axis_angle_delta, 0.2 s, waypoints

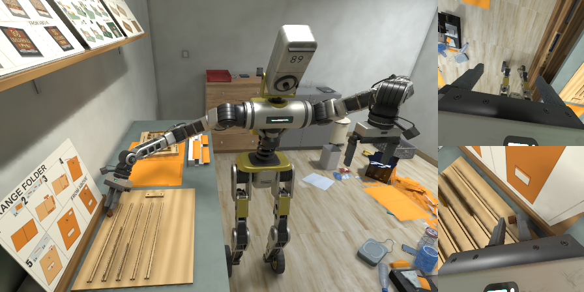R 238 -729 900, 54 -34 -77, -53 -85 0, 24. L 464 156 1226, 0 0 -100, 0 -100 0, 110. Base. Camera 1030 -352 1603, -87 9 -48, 9 100 2

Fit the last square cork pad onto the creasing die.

right position: 0.8 -0.5 -1.2
left position: 0.0 0.0 0.0
